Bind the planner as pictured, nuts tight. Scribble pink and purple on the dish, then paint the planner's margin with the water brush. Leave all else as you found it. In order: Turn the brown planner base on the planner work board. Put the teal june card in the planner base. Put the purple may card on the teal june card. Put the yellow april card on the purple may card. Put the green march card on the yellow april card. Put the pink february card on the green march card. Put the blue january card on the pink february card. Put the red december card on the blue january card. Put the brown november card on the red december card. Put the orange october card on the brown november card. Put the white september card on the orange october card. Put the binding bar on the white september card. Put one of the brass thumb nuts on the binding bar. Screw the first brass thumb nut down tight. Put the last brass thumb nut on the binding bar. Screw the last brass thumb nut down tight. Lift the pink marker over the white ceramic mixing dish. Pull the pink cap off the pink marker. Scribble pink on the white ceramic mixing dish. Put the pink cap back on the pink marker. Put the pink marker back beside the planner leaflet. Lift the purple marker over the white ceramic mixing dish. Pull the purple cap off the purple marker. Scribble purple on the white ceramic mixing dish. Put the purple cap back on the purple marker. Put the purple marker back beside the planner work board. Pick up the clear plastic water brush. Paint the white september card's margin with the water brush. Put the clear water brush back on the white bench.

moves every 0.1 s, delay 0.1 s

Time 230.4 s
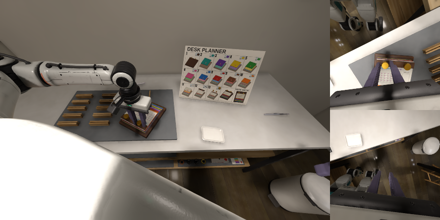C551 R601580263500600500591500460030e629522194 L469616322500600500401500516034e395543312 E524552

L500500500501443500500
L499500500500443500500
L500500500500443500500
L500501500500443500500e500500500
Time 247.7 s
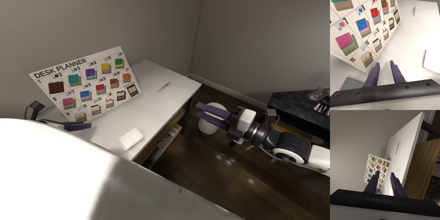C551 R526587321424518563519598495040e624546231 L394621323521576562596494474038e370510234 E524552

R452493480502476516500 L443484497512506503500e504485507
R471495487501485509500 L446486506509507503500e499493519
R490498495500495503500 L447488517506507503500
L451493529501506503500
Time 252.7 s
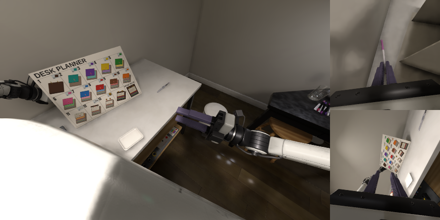C551 R510585314409500541500600500040e618545244 L351631375521580557593500464008e372535285 E524552

L485494481
L491497488
hold
L500500500
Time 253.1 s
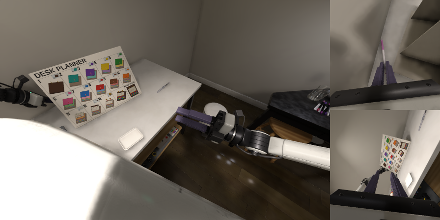C551 R510585314409500541500600500040e618545244 L346629369522579557593500464008e371532284 E524552

hold
hold
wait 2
L495494483
L491487465
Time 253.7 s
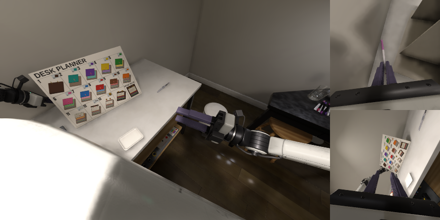C551 R510585314409500541500600500040e618545243 L346628366521580557593500464008e371529282 E524552

L490481457
L494479456
L498477455
L502475454498501499500
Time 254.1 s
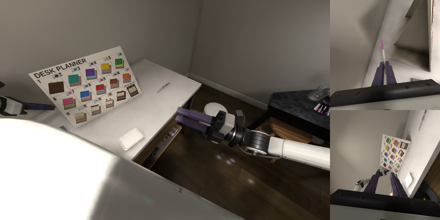C551 R510585314409500541500600500040e618545243 L343619347521579557594501465008e371513274 E524552

L501477451493505499500
L499480447489510498500
L500483444484516497500
L504483443481522496500
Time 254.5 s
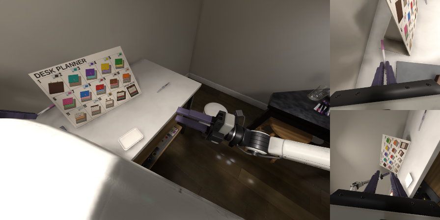C551 R510585314409500541500600500040e618545244 L343609324529586542588493453008e374502270 E524552

L518482449483527494500
L533481460488530492500
L546483476494530490500
L556486490499529489500e508490505
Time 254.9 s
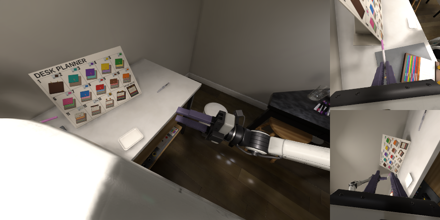C551 R510585314409500541500600500040e618545244 L356601306549586510559475423008e376498272 E524552

L561490503504526489500e507490504
L563493512507524489500
L562496519509522490500
L560498523510519491500
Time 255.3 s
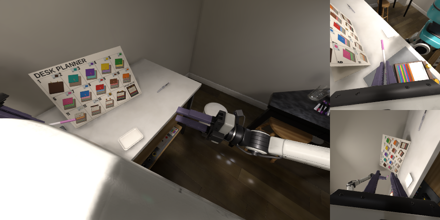C551 R510585314409500541500600500040e618545244 L383598311563578497523477405008e379494273 E524552

L559500527511517493500
L558501528511516494500e499507508
L556501529510514496500
L555501530509513498500
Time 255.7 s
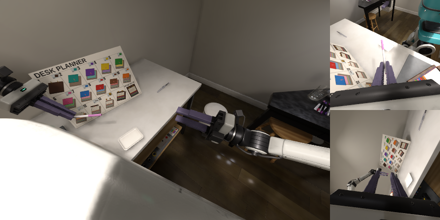C551 R510585314409500541500600500040e618545243 L409598323568573492497492400008e378497276 E524552

L554499530508511501500
L553497529507510503500e506505519
L551492526504509506500
L549487521501508508500
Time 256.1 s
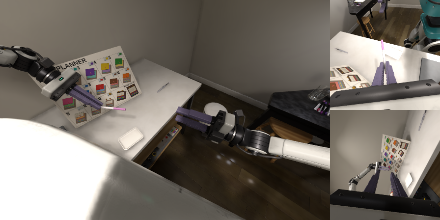C551 R510585314409500541500600500040e618544243 L433596335562577487480500402008e381499284 E524552

L549480513500509507500e523487524
R496500502500499500514 L549475505500511503500e525485523
R474500511 L545478498501511499500e519490516
R452501521500500500500 L537484495501509497500
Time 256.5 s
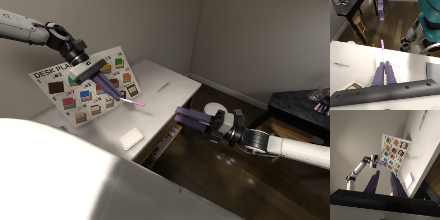C551 R508585316408500540500600500040e617545244 L452588338554581479466498406008e389495292 E524552

R445500524 L521492496500505497500
R450499522
R458500518
R467500515 L500500500
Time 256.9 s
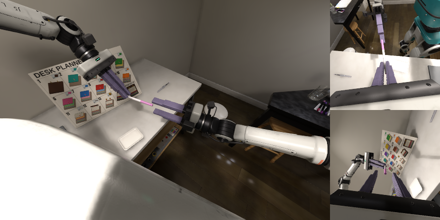C551 R485585325408500540500600500054e604553257 L460584337555580475459500409008e392493295 E524552

R481500509 L500500500
R494500503
hold
hold
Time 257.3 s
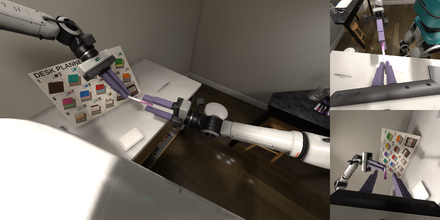C551 R478585328408500540500600500054e597556262 L460584337555580476460500409008e392494295 E524552

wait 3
R500500500500500500460
R500500500500500500460
R500500500500500500460
hold
R500500500500500500462
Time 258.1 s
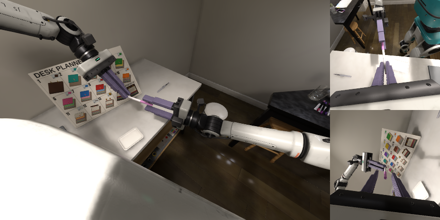C551 R479585328408500540500600500038e598556262 L459584337555580476460500408008e392494295 E524552

hold
hold
hold
hold
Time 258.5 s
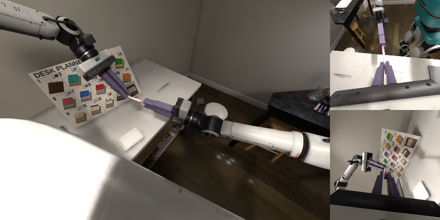C551 R479585328408500540500600500014e598556262 L459584337555580476460500409008e392494295 E524552

hold
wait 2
L500500500500500500510
hold
hold
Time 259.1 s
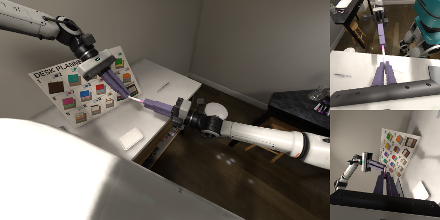C551 R479585328408500540500600500009e598556262 L459584337555580476460500408009e392494295 E524552

hold
L504501498
L511502496
L515502494
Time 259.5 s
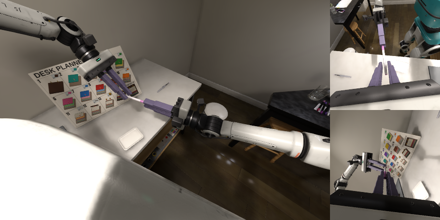C551 R479585328408500540500600500009e598556262 L462585336555580476460500409018e393493296 E524552

L516502493
L513502495
L506501497
hold
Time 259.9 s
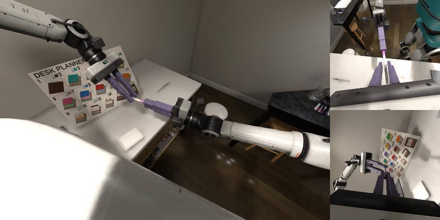C551 R479585328408500540500600500009e597556262 L467586334555580475460500409018e394493297 E524552

hold
L500500500500501500482
hold
hold
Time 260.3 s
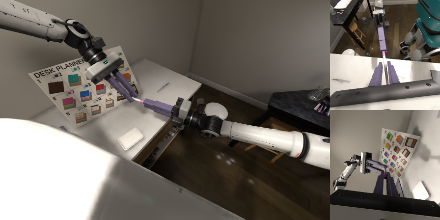C551 R479585328408500540500600500009e598556262 L467586334555580475459500409009e394493297 E524552

hold
hold
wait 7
R503500498
R508500496
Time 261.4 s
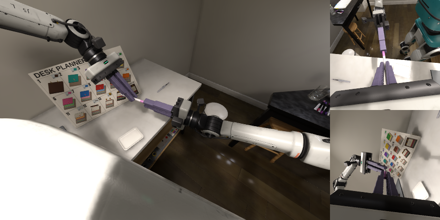C551 R479585328409500540500600500009e598556261 L467586333555580475459500409008e395493297 E524552

R520501491
R531500486
R540499482
R546500480 L500500502501498498500
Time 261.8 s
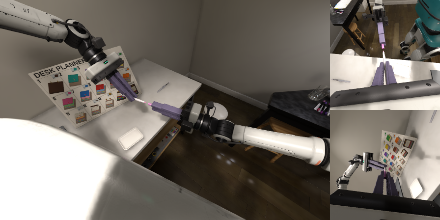C551 R489585323409500541500600500009e604554257 L467586334555580475459500409008e394493297 E524552

R549500478 L497500510505488491500e477510483
R546500479 L495500518509478484500e460521468
R527499487 L494499520510475482500e459528464
R508499496 L494500521508475482500e467528467
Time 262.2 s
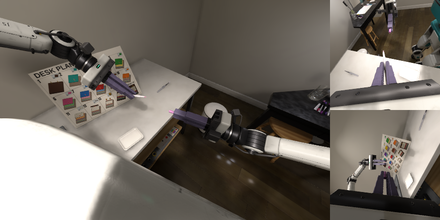C551 R510585315409500541500600500009e618545244 L465585341573568501487516402008e381501286 E524552

L492501522506476483500
L488502521504476484500
L486503520501475485500
L485507520498475486500
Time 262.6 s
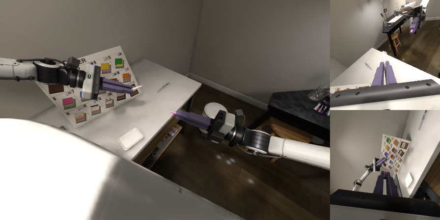C551 R510585314408500540500600500009e618545244 L460586350581547535529520406008e371513274 E524552

L483512519495475488500
L482515517492476490500
L485517512491480493500
L489517509491484496500
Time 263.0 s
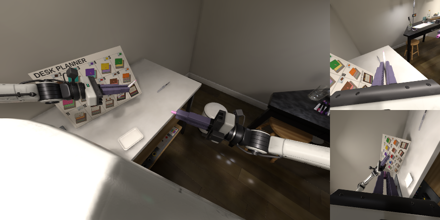C551 R510585314408500540500600500009e618545244 L453592357571540558561504421008e367524268 E524552

L491516507491486497500
L493519504488487498500
L496523502485488500500
L500527500483488502500
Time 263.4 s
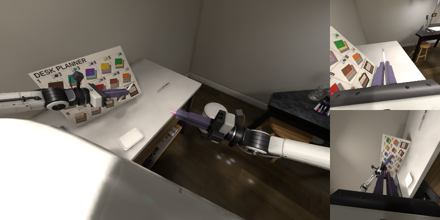C551 R510585314408500540500600500009e618545244 L450601359560549563576489436008e366533267 E524552

L506531494477489506500
L512533487472492510500
L518530476470497514500
L520521469471503517500
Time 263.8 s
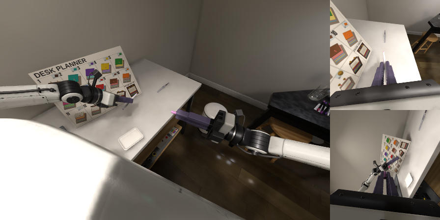C551 R510585314409500540500600500009e618545244 L454613355547574548584479451008e368535276 E524552

L518512461473508520500
Re500501500 L513503457475511522500e530495549
L504495456476514524500
L494490456477515525500
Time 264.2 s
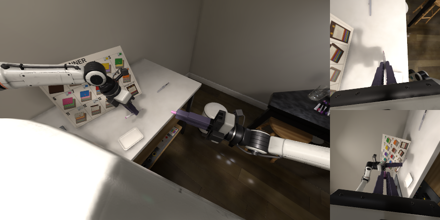C551 R510585314408500540500600500009e618545243 L461617337523597509584485448008e379535296 E524552

L485490456477514526500
L478490458478514528500
L472491460478513528500e541492530
L468494464478511527500e539494525
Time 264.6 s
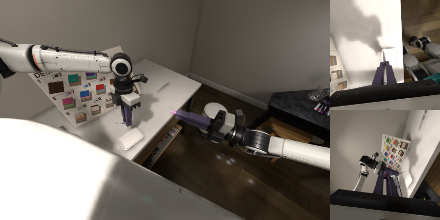C551 R510585314408500540500600500009e618545243 L452612316476592470573497431008e399530316 E524552

L472501474482508522500
L480509482487505516500
L490508491494503508500
L497503498499501502500
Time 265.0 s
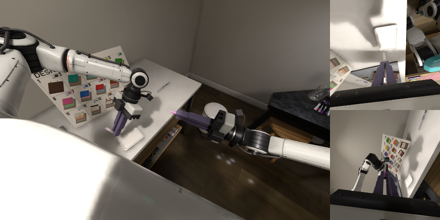C551 R510585314409500540500600500009e618545243 L444614307452576456567500426008e408532321 E524552

hold
hold
hold
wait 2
L500508500
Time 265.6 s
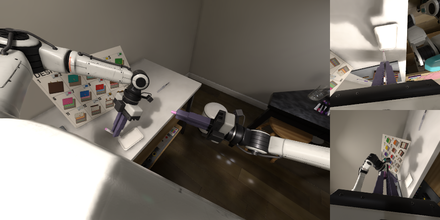C551 R510585314408500540500600500009e618545243 L443614307451576457567500425008e409532322 E524552

L500516499
L500515499
L500509500
L501504500
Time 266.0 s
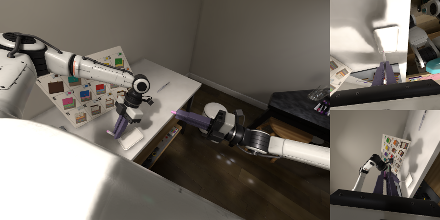C551 R510585314408500540500600500009e618545243 L443619307451576456567500426008e410535322 E524552

hold
R500501500
hold
L502502499
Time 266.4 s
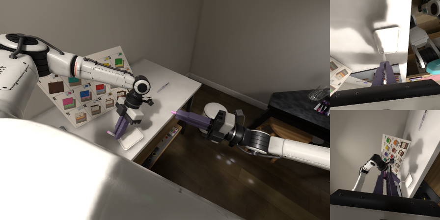C551 R510585314408500540500600500009e618545243 L443620307451575457567501425008e411535323 E524552

L508502492
L516502484
L521502479e515501506
L518502482
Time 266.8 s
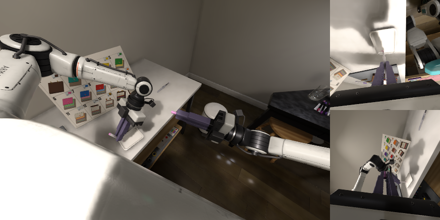C551 R510585314408500540500600500009e618545243 L447620304451576457567501426008e413536323 E524552

L504502497
L489502513
L481502523
L482502522
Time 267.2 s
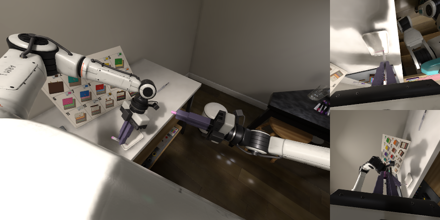C551 R510585314408500540500600500009e617545244 L449620302452576456567499425008e414536324 E524552

L497501506
L512501489
L520501479e519500507
L519501480e517500506
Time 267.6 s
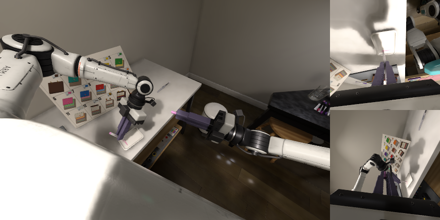C551 R510585314408500540500600500009e618545243 L448620305451576457567501425008e414536324 E524552

Re499497502 L504501497
L489501514
L481501522
L483501521
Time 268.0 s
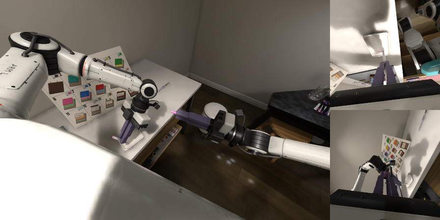C551 R510585315409500540500600500009e617544244 L450620303452576456567500426008e416535325 E524552

L498501506
L513501488
L521501479
L519500480
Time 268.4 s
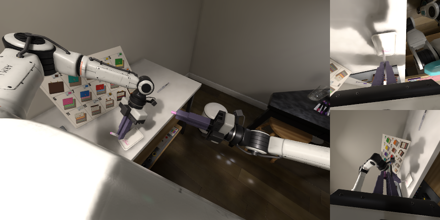C551 R510585314408500540500600500009e617544244 L448620306451576457567501426008e415535324 E524552

L504500497
L489500514
L482500522
L483500521
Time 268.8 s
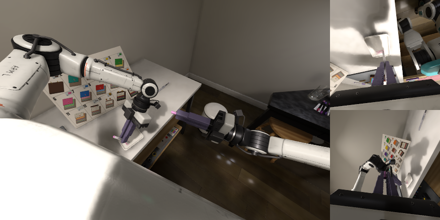C551 R510585314408500540500600500009e617544244 L450620305452576456567500426008e415536324 E524552

L498500505
L514500487
L521500479e517501506
L518500481e515500505
